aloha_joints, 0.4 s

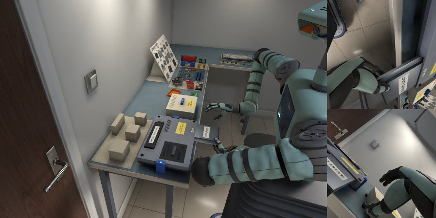R joints 46 84 -114 131 -44 -89 162, 335 -297 95, 69 15 -71, 69 15 71, 59, tips 13 4 105, 18 75 105, 3 75 106. L joints 62 13 -112 110 139 78 76, 285 -133 52, 60 -79 12, -8 9 99, 7, tips 12 -30 106, 19 -50 107, 2 -50 106. Torso joints 336. Base. Camera 280 698 777, 27 -78 -56, -94 -33 2
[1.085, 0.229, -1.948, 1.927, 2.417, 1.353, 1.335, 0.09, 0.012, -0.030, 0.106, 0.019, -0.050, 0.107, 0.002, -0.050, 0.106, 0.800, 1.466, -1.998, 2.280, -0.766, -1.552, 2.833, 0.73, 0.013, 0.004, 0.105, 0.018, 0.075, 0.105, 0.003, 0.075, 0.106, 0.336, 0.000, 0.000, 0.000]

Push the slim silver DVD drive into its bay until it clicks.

[1.098, 0.256, -1.930, 1.906, 2.440, 1.290, 1.358, 0.00, 0.014, -0.056, 0.095, 0.017, -0.037, 0.102, 0.003, -0.040, 0.102, 0.776, 1.422, -1.973, 2.296, -0.723, -1.597, 2.792, 0.73, 0.013, 0.003, 0.105, 0.018, 0.075, 0.105, 0.003, 0.075, 0.105, 0.336, 0.000, 0.000, 0.000]
